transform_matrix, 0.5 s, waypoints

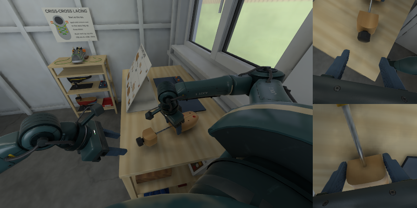R 331 -344 802, -3 -25 -97, 99 -13 1, 69. L 356 -102 868, -6 -64 -77, -99 14 -3, 60. Base. Head -39 39. Camera 96 -54 1229, 60 -49 -63, -63 -78 0
right matrix: 0.131 0.991 -0.026 0.331 0.959 -0.134 -0.249 -0.344 -0.250 0.008 -0.968 0.802; gripper: 0.069
left matrix: -0.127 -0.990 -0.061 0.356 -0.758 0.137 -0.638 -0.102 0.640 -0.035 -0.767 0.868; gripper: 0.060
base: 0.000 0.000 0.000
head: -0.679 0.682

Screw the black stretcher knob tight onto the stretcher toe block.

right matrix: -0.155 0.987 0.046 0.390 0.957 0.162 -0.241 -0.404 -0.245 0.007 -0.969 0.837; gripper: 0.059
left matrix: -0.126 -0.990 -0.064 0.357 -0.759 0.138 -0.637 -0.084 0.639 -0.032 -0.769 0.889
